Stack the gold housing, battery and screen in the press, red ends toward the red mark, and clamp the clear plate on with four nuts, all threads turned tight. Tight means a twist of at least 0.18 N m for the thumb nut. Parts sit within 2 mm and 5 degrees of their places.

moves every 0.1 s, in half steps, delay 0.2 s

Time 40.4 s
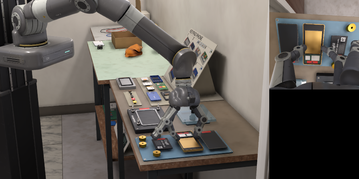C518 R542669625504597476401500485047t500463676i530619662m500534678r470614666e459544644

R498476501i500492505
R498452501i500492505r500497502
R494436509i500492505r500495503
R478444536i500492505e478448507
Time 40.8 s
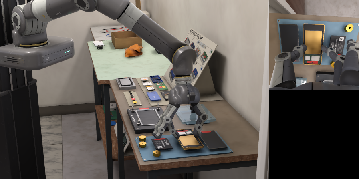C518 R542666625504597476401500485047t500463676i530608669m500534678r470608670e459543644

R461462564e478444514
R452482580501498502500i500497502r500497501e484446523
R450494587e491452526
R446500589r500497501e493456529
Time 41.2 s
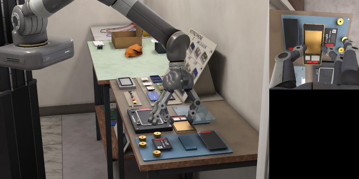C518 R536655635504597476401501485047t500463676i530600674m500534678r470604672e454531646

R447500586501498502500i500501499r500495502e495458532
R447500586e497462536
R448500588r500495502e500466536
R448500588i500498500r500496502e500468536
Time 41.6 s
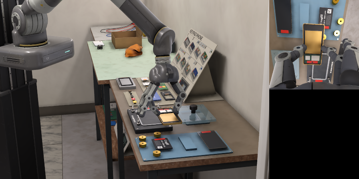C518 R525655654505597476401501484047t500463676i530600675m500534678r470599674e452521653

R447500586501498502500e501470538
R450500579i500496501e503476537
R457504569i500496502e505482533
R472510548e510496522
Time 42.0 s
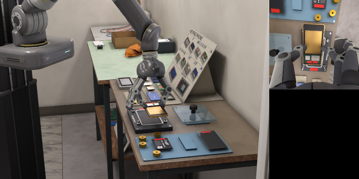C518 R514655671505597476401500483047t500463676i530599674m500534678r470595676e452513662

R487514523
R494510509
hold
R500500500
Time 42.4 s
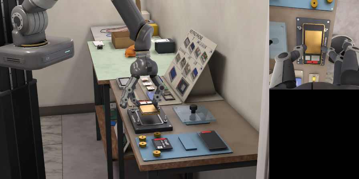C518 R508657682504597476401500483047t500463676i530595676m500534678r470594676e454511667

hold
hold
hold
hold
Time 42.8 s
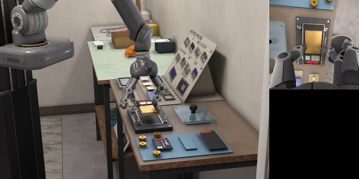C518 R508657682504597476401500483047t500463676i530595676m500534678r470594677e454512667

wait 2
R505506504499502498500
R509516506
R508526504499502498500
R504532502
R500532500500502500500
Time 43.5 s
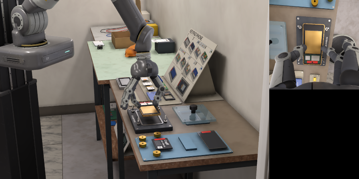C518 R509659683504597476401500484047t500463676i530595676m500534678r470594677e456513668

R498528501
R500520500
R500510500
R500504500
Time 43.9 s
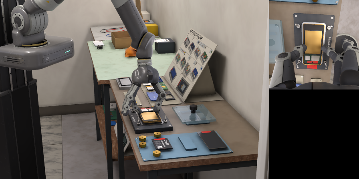C518 R509666683504597476401500485047t500463676i530595676m500534678r470594677e460518668

hold
hold
hold
Rt500505499i500503499m500493498r500503498
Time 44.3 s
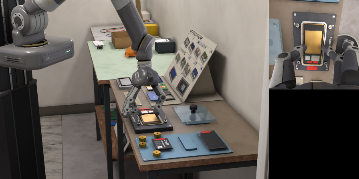C518 R509668683504597476401501485047t500463676i530595676m500534678r470594677e461519668

Rt500501500i500514492m500498499r500515492
Rt500497500i500517491m500503500r500517491
Rt500496500i500525483m500505500r500522486
Rt500495500i500517488m500506500r500518487
Rt500497500i500512490m500504500r500513489
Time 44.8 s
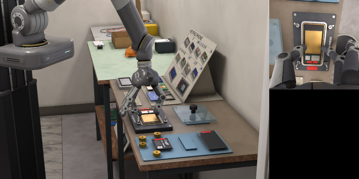C518 R509668683504597476401501485048t500463676i530606671m500534678r470606671e461519668

Rr500507494
hold
hold
hold
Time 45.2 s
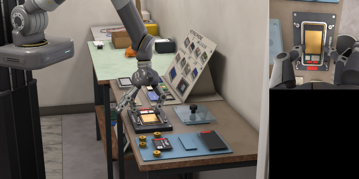C518 R509668683504597476401501485057t500459676i530623658m500539678r470623658e461519668

R500490500
R501478497
R502462484
R504452466497500499500e464472483
R510464433e467484469
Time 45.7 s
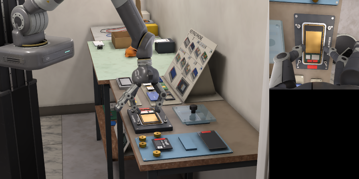C518 R509664683504597476401501485057t500459676i530624657m500539678r470625657e460517668

R515488408497500499500e473502460
R518500394496500501500e478512457
R516500395496500501500
R516498398496500501500
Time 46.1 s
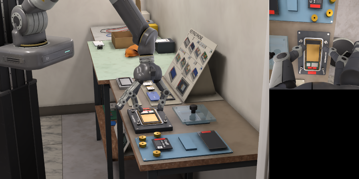C518 R512658667505596474401501485057t500459676i530625657m500539678r470625657e453514662

R515502396494500499500
R516502395
R518500397496500498500
R515504403494500499500
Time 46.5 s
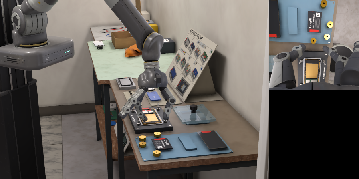C518 R515658643504595470401500485057t500459676i530625657m500539678r470625657e449517654

R512510417
R509518448497500499500e498528475
R503522476
R501516494
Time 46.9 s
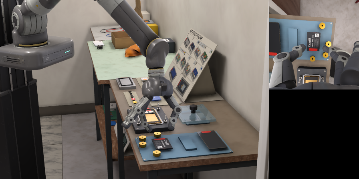C518 R518660625504595469401500485057t500459676i530625657m500539678r470625657e447523646

hold
hold
hold
hold
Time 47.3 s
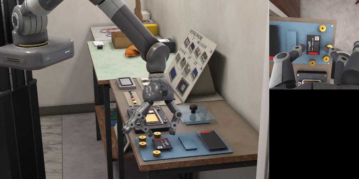C518 R519663622505595468401500485057t500459676i530625657m500539678r470625657e447526644

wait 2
R500506500t500501500m500499500
R499516498t500507499i500497503m500489498r500497503
R499526498t500503500i500501500m500497500r500500501
R498530501t500507499i500499501m500491498r500499501
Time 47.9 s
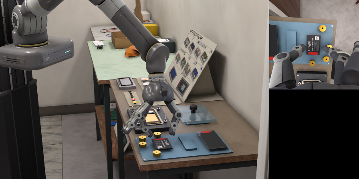C518 R519664622505595468401500485056t500459676i530624657m500539678r470625657e447526644

R498524501t500515497i500495504m500479495r500495504
R500516500499500498500t500500501i500501499m500502501r500501499
hold
Rt500492502i500506494r500505496
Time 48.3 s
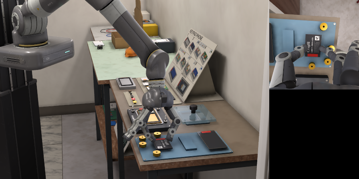C518 R519669622505594468401500485030t500469674i530619662m500523675r470619662e450530643

Ri500504496m500509502r500505496
Ri500504497m500503500
Rt500505500i500504497m500496500r500502498
Rt500512500m500488500
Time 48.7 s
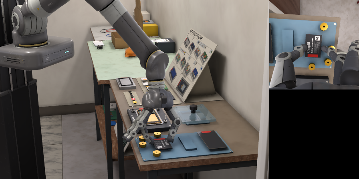C518 R519670622505594467401500485049t500463676i530621660m500535678r470623658e450530643

Rt500512500
Rt500511500m500488500
Rt500502499i500500499m500496499r500501499
Rt500502499i500498502m500495498r500498501
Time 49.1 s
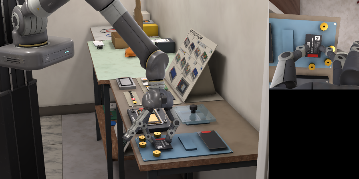C518 R519670622505594467401500485034t500471676i530623659m500528679r470623659e450530643

Rt500502498i500497503r500497503
Ri500498502r500497502
Ri500498502r500499501
hold
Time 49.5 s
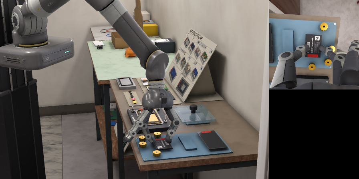C518 R519670622505594467401500485034t500470676i530619662m500528679r470618663e450530643

R500498500i500498501r500496503
R500488500r500499501
R498474501i500498501
R498450508i500495503r500499500
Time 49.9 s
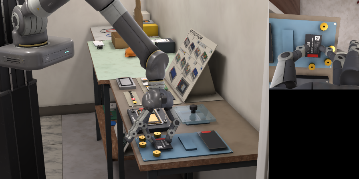C518 R519670622505594467401500485034t500470676i530617664m500528679r470617664e450530643

R496434522i500494504r500499500
R491448554
R487476588r500496503e505464535
R485494604
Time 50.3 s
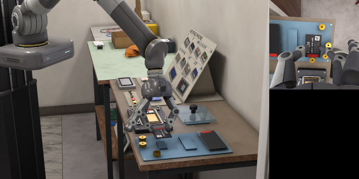C518 R518658626506594467401501485034t500470676i530612667m500528679r470615665e447523646

R485498607
R485500607
R485500607
R483500608
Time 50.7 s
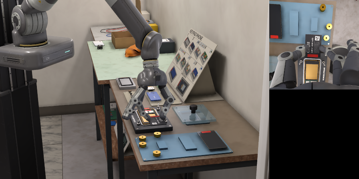C518 R514657648506594467401501485034t500470676i530610668m500528679r470611668e449516656

R484500605501500502500e523492542
R485510597e527504537
R489520580e531510535
R493526550e526516521
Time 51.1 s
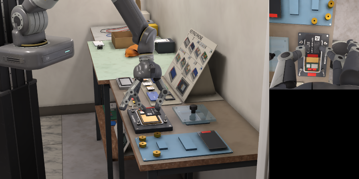C518 R511657672505594467401500485034t500470676i530610668m500528678r470611668e455512667

R496526519
R499518503
hold
hold
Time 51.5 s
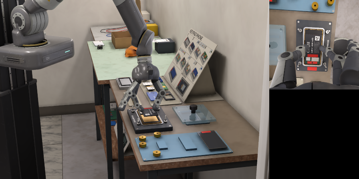C518 R510663681505594467401500485034t500470676i530610668m500528678r470611668e460515672

hold
hold
hold
hold
hold
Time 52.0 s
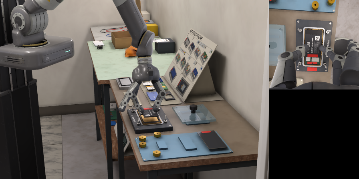C518 R510663681505594468401500485034t500470676i530610668m500528678r470611668e461516672

hold
R500510500502500499500
R500520500503500498500
R500520500
R500514500
R497508499
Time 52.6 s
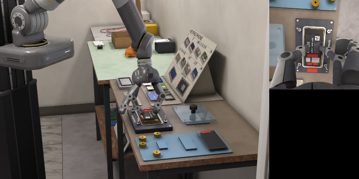C518 R510666681506595469401501485034t500470676i530610668m500528678r470611668e461517671

R496504498
hold
R500502500498500501500
R503502501497500502500
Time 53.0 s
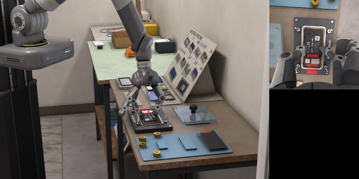C518 R509667681506595469401501485034t500470676i530610668m500528678r470611668e462518671

R502502503497500502500
R501500502497500502500
hold
hold
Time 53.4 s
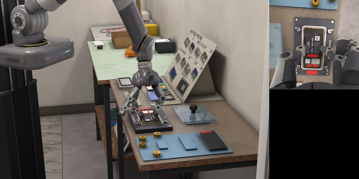C518 R510668681505594467401499485034t500470676i530610668m500528678r470611668e464519672

Rr500501499
Rt500501500i500504498m500498499r500504497
Rt500498500i500510493m500502499r500510492
Rt500496500i500513490m500504500r500513490
Rt500495500m500504500
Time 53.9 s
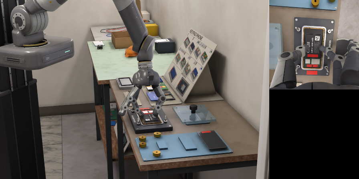C518 R510668681504594466401499485034t500470676i530613666m500528678r470613667e464519672

Rt500495500
R500502500t500495500m500503500
R500502500t500495500i500501499
Rt500494501
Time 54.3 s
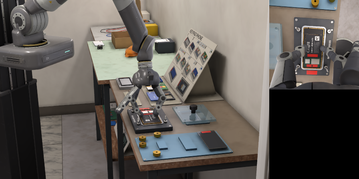C518 R510668681504594466401499485039t500468675i530624658m500531678r470625657e464519672

Rm500503501
Rm500504501
Rt500494502
Rt500493502
R500500500m500505501
R502494499
R503484498
R508466494t500497501m500502501
R514452486t500501500m500498500
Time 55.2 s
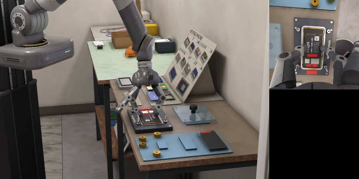C518 R510667681504594466401499485045t500465676i530624657m500533678r470625657e463519672

R537462466t500503499
R560484446t500504499e497518466
R571498433
R573500432
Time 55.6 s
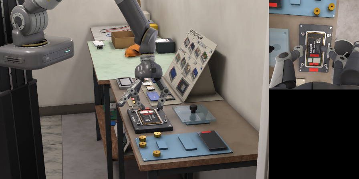C518 R514659677504594466401499485048t500463677i530624657m500534679r470625657e459515671

R571498433
R571500433
R573500432
R574500434e514548474
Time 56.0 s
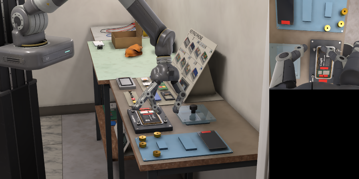C518 R530658662504594467401498485044t500465676i530624657m500533678r470625657e462523664

R572500435498500497500e516552477
R571500433
R572500435
R570500436
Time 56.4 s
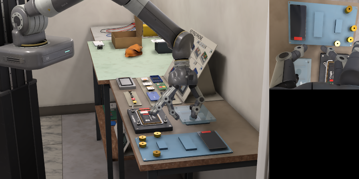C518 R546658647504594466401498485044t500465676i530624657m500533678r470625657e465534658

R563508443
R553516453
R532522472
R514522488
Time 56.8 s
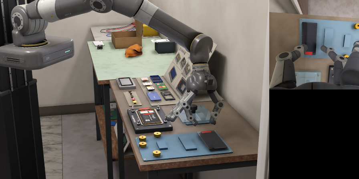C518 R561659633504594466401499485044t500465676i530624657m500533678r470625657e471548657

R503514498
hold
hold
hold
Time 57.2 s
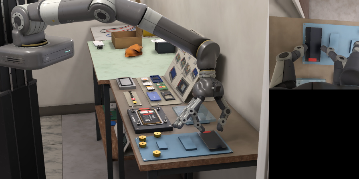C518 R565663629504594466401499485044t500465676i530624657m500533678r470625657e473556658

hold
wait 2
R500508500t500496500m500504500
R500516500499500498500
R498526501
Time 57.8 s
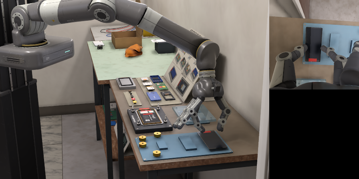C518 R565663629505594466401499485044t500465676i530624657m500533678r470625657e473555658

R498528501
R500524500
R500514500
R500506500
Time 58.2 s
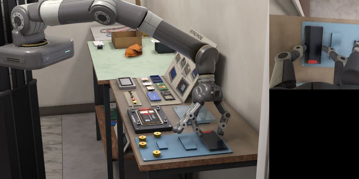C518 R565668629505594465401500485051t500462676i530624657m500537679r470625657e474558658

R500502500
hold
hold
Rt500505500m500495500
